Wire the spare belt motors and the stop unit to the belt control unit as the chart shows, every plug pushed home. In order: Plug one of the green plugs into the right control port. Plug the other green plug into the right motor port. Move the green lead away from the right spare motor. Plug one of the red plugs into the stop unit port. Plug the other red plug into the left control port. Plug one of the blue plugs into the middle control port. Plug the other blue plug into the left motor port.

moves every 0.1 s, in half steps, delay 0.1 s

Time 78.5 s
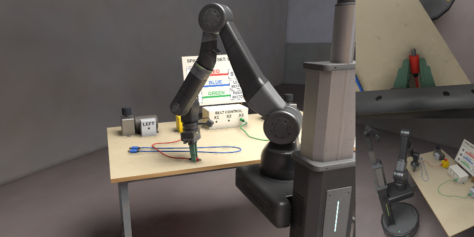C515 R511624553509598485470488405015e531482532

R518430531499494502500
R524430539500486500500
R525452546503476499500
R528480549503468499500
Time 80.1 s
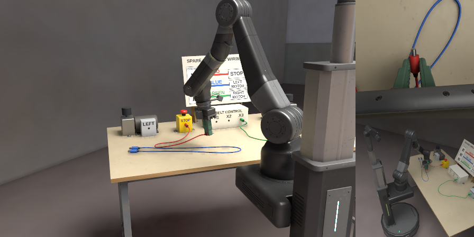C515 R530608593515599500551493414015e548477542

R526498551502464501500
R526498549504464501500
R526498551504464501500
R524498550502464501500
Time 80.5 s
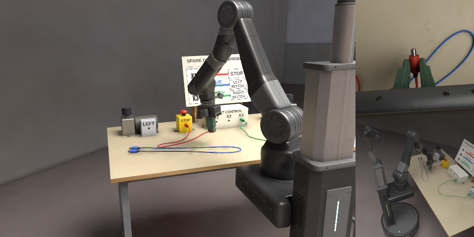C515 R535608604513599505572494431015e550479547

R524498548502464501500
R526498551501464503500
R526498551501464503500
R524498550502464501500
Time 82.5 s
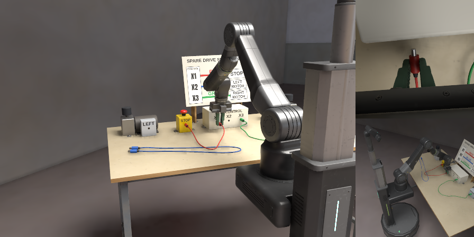C515 R550615655497599513597500524015e559496577

hold
hold
hold
R499498497
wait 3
R501498509500498500500
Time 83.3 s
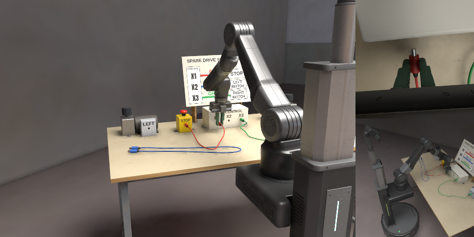C515 R549615655497599513597500524015e559496577

R500498517
R500498517
R499498515
R498498512
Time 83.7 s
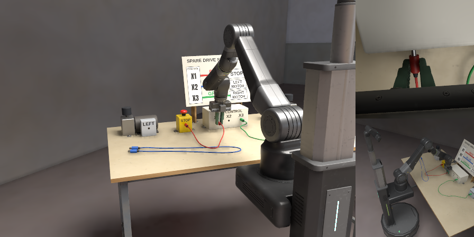C515 R549614658497599513597500525015e559497579

R498498512
R497498514
R497498514
R498498516
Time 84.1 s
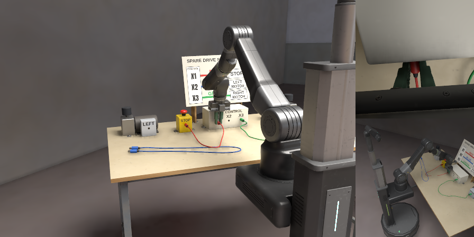C515 R548615661497599512597500525015e559499580

R498498516
R498498516
R497498520
hold
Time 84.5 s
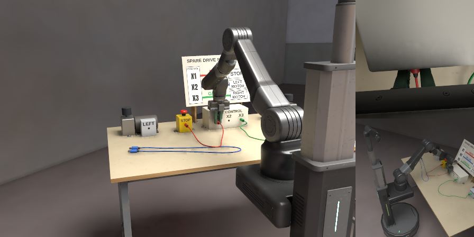C515 R548615663497599512597500525015e558501582

hold
R501498503
R501498496
R502496494
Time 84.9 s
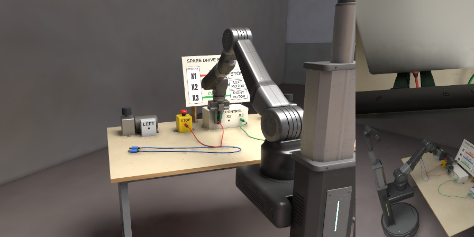C515 R548615663497599513597500525015e558501582

hold
hold
R501496496
R503496499500500500516
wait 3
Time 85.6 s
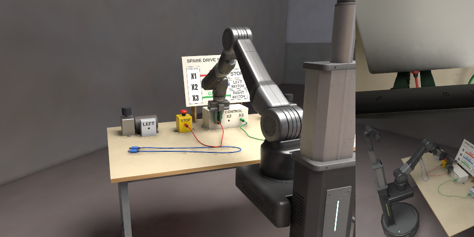C515 R548615663496599513597500525015e558501581

R501496498
hold
R500500500
hold
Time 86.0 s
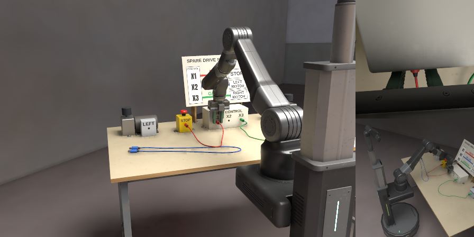C515 R548614663496599513597500525031e559500581

hold
hold
R503474486
R502448473
R487436461500492500500
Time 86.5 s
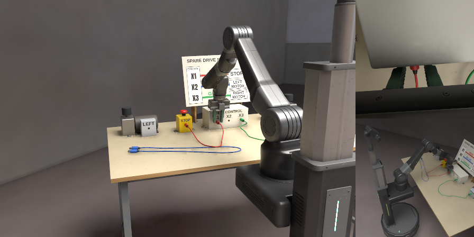C515 R548611662496599513597500525031e559499580

R465442452502482501500
R441460447504474501500
R423476445506468502500
R414488445506464502500
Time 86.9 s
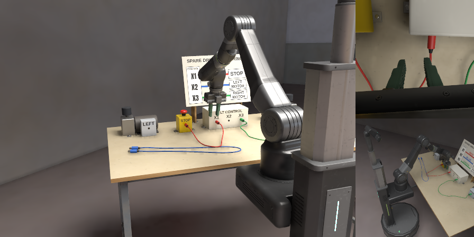C515 R539601651494599515592500539031e558490570

R414492445504462501500
R416496446503462503500
R416498446505464504500
R416498446504464506500
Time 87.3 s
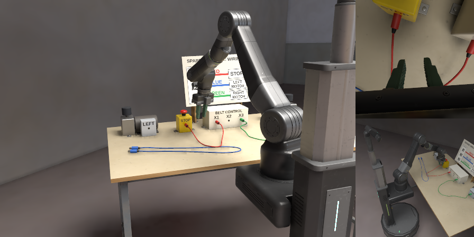C515 R521600640488598516578500563031e552486562

R415498444502464505500
R416498446504464506500
R416498444504464506500
R416498444502464505500
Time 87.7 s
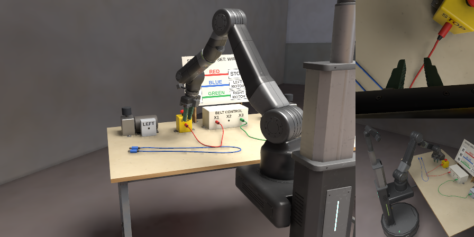C515 R502600628480597514558500581031e546485555

R416498444502464505500
R416498444502464507500
R416498444502464507500
R416498444502462507500
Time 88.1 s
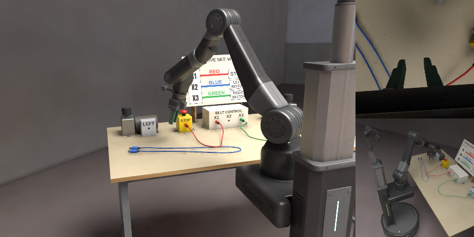C515 R484600616473596510535500594031e540485550

R417500442502462507500
R417504442500464506500
R417508442500464506500
R422514446500466506500
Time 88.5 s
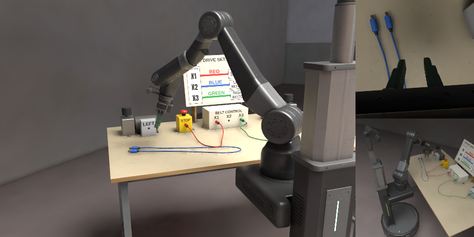C515 R465601604468595502508500600031e533487546

R430522449500468506500
R445522459500474506500
R460518470500482504500
R480510484
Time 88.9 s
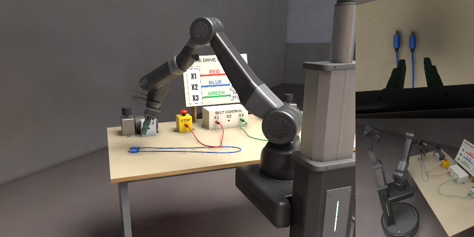C515 R451605594465593495486500599031e524492545

R496502494499498502500
hold
hold
hold
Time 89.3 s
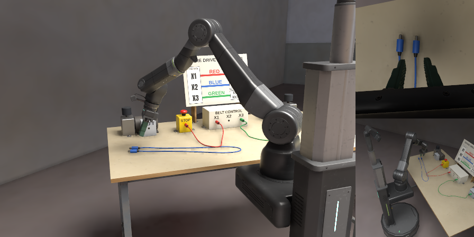C515 R450606593464593494484500599031e523493545

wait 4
R492516499500506500500
R479536498500514500500
R470552495500518500500
R470554495502518501500
R480546497502512501500
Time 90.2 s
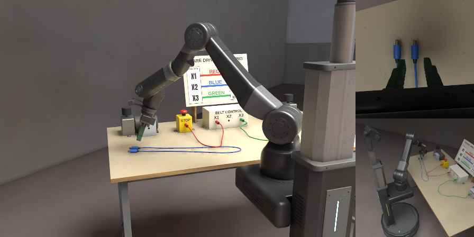C515 R445613593464593497492500600031e518498545

R489534500500506500500
R494526500
R496524499
R501512498
